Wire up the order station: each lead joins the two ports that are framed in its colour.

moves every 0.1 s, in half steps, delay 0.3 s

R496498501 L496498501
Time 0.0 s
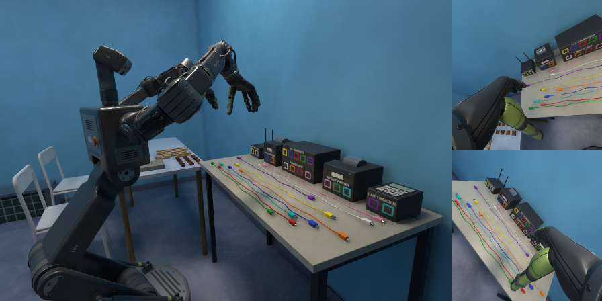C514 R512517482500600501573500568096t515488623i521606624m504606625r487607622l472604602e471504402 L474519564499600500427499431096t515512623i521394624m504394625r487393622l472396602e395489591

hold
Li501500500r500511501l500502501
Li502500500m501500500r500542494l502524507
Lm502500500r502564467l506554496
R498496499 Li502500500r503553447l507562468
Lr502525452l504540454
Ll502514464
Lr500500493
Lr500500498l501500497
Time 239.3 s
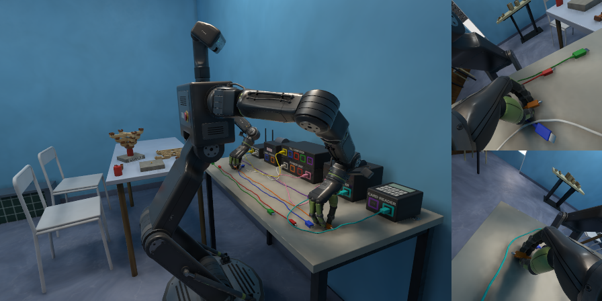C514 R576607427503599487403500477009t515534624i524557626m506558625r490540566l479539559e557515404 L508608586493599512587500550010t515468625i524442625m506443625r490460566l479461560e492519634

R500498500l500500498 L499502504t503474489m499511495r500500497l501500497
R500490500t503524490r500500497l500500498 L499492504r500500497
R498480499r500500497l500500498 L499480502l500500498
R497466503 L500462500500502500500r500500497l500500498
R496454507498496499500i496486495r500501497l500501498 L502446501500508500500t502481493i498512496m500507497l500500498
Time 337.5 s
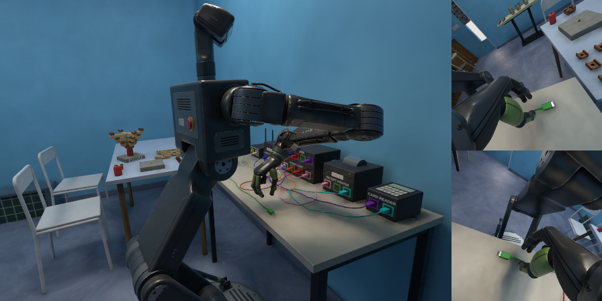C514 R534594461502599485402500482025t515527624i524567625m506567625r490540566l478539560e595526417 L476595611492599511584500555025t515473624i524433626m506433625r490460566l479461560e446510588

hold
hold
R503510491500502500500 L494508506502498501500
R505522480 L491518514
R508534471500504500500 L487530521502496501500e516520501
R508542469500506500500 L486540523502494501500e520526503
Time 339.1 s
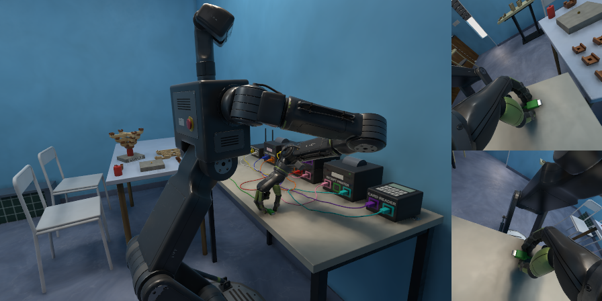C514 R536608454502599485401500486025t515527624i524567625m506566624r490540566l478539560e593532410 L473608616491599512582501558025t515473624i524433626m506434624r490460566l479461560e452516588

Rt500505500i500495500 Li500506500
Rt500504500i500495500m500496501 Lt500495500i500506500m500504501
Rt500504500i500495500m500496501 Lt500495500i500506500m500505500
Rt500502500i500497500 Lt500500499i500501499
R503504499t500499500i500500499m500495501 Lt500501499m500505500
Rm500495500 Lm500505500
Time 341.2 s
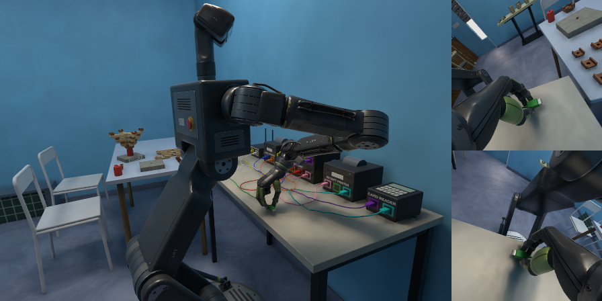C514 R536602454502599485401500485010t515535624i523560625m506558624r490540559l479540553e594529409 L474600615492599512583501555009t516466624i524440625m506443625r490460560l479460554e448513588

R532428487498470499500t502522492i498489497m499491496r499501499 L548416451499526502500m500512494r499499499l500499499
R532428486498470499500t503524490i498488496m499489495r499501499 L552424446501528503500l500499499e527470503
R532434487498470499500r499502499 L559436438501530503500
R532442487498470499500i498487495 L565450431499532502500r500498499
R534448486498472499500 L571470427499532502500e573470502
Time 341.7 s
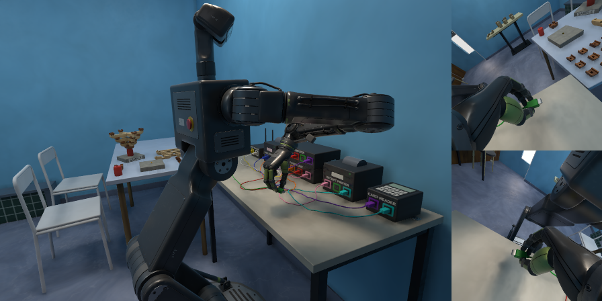C514 R544583451505599485408499461010t515535624i524560625m506558624r490542556l478541551e596518409 L486577603494599515594500534009t516466624i524441625m505444625r490459557l478459552e446507588

R536454487498472499500 L574484426500532500500e588464496
R539464484498470499500 L574492424500532500500e592468491
R544476483498470499500t502521492i497489496m499490496 L573496421500532500500e599468483
R549488481498472499500t502517494i498491497m499492497e499478491 L575498422499530502500e604472474
R551496479498472499500e496468492 L574498424502530501500e601484469
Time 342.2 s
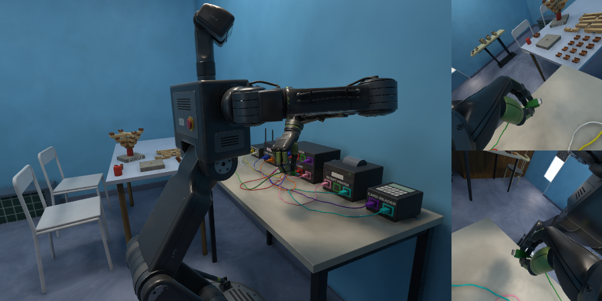C514 R554568448509599487422498437009t515535624i525560625m507558625r489543556l478542551e596508408 L505566585498599517600502504009t516466624i524441625m506444625r490457556l478458551e463498588

R546498482496470499500e497464497 L574498424500532500500e596502467
R539498484496470499500e497466503 L574498424500532500500
R536498487498470499500e496468499 L572500423500530500500
R536498487498470499500e495468496 L572498423500532500500
R537498485498470499500e494468494 L574498426500532500500
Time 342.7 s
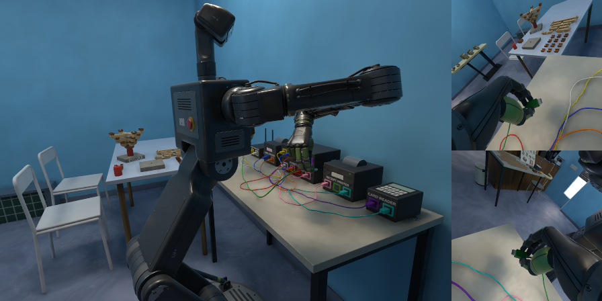C514 R567565443512599488443497418010t515535624i524560625m506558625r489543556l478542551e595501406 L526566564501598518597503474009t516466624i524441625m506444625r490457556l478458551e490493581

R539498484498472499500e494472494 L574500426500532500500
R539498486498472499500e496484488 L571510427500534500500
R536498487498470499500 L568522430500536500500
R534498488498470499500 L562540435502536501500
R531498489498470499500 L557552443502536501500
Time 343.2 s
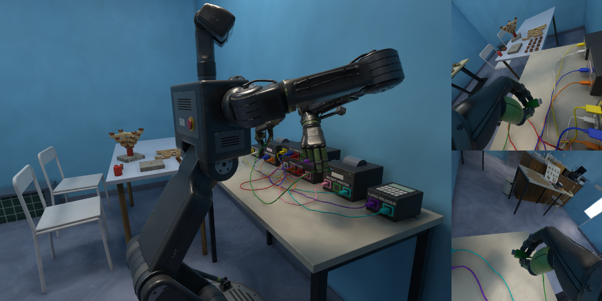C514 R578565440515598491468496405010t515535624i524560625m506558625r489543556l478542551e593493405 L547566543505598517584505447009t516466624i524441625m506444625r490457556l478458551e514494565

R531498489498470499500 L554556459500532500500
R529496489501472498500 L551550475500526500500e529548459
R524496491501474498500 L545534492501516498500e517546476
R519498494498478499500 L538518507499506497500e508540490
R512498496498484499500 L527508513e503528499
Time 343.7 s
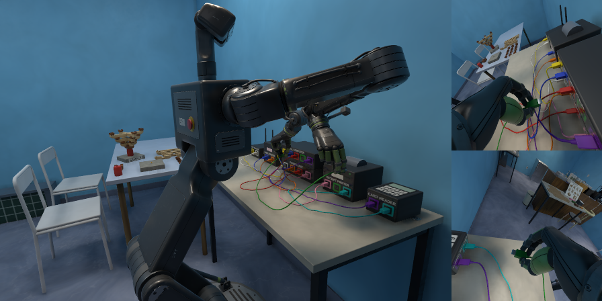C514 R588565436516598494496494400010t515535624i524560625m506558625r489543556l478542551e592492400 L565578526509598516562506422009t516466624i524441625m506444625r490457556l478458551e529502547

R505496497498488499500 L515502511e501520498
L506498506e500514500
Le500504500
R497498501
hold
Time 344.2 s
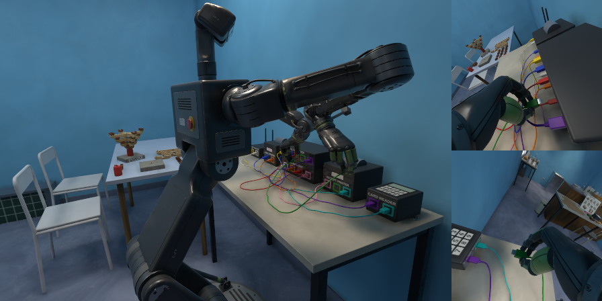C514 R594565434517598497515494401010t515535624i524560625m506558625r489543556l478542551e591492395 L575583526511598514557506418009t516466624i524441625m506444625r490457556l478458551e532511544

hold
hold
L496498501
R495496503 L493500502
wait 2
R497498501
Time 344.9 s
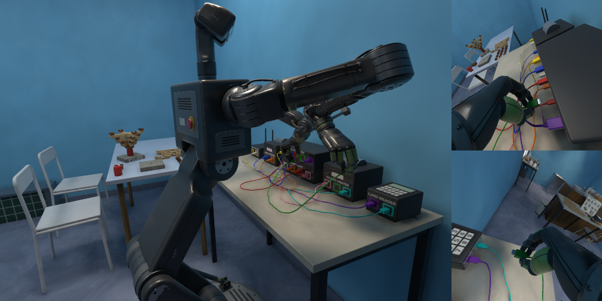C514 R594565434517598497515494401010t515535624i524560625m506558625r489543556l478542551e591492395 L575583526511598514557506418009t516466624i524441625m506444625r490457556l478458551e532511544

hold
L503496503500506500500
L513496511500518500500
L521496518500522500500
L522496516e499506497
L520496511500504500500e501512496
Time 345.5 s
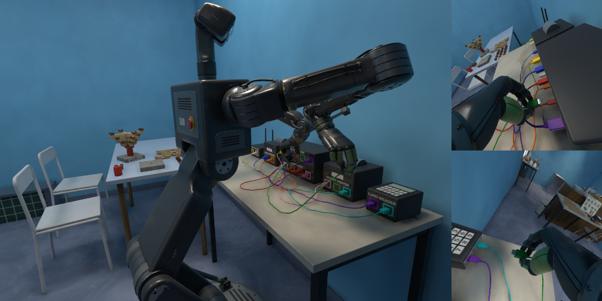C514 R594565435518598497515494401010t515535624i524560625m506558625r489543556l478542551e591492396 L575584527511598514555506417009t516466624i524441625m506444625r490457556l478458551e531511545

L515498507e501518496
L511496506e501512496
L504496501e501514498
L503492499e501514498
L503494499e501510496
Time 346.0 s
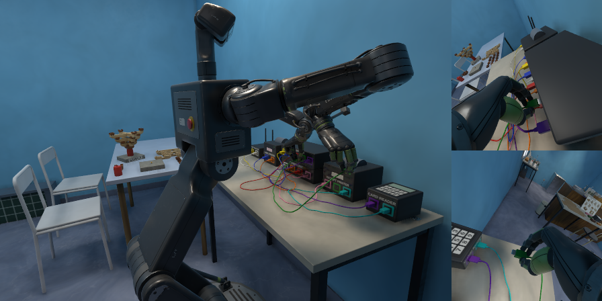C514 R594565435518598497515494401010t515535624i524560625m506558625r489543556l478542551e591492396 L581583530512598513546506411009t516466624i524441625m506444625r490457556l478458551e531513545

L503496499e501508496
L504498501
L505498504
L505496504
hold
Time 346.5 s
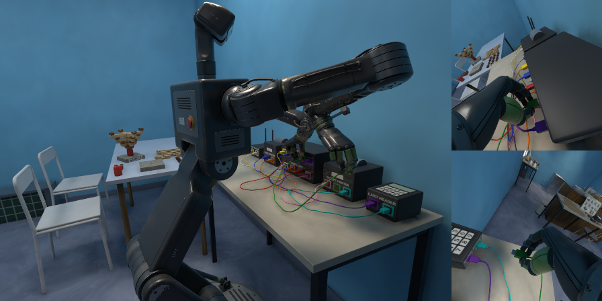C514 R594565435518598497515494401010t515535624i524560625m506558625r489543556l478542551e592491396 L582582530512598513546506412009t516466624i524440625m506444625r490457556l478458551e531515545

hold
L510498501
L515496501e503512492
L517494499e506514489
L519494500e506510489
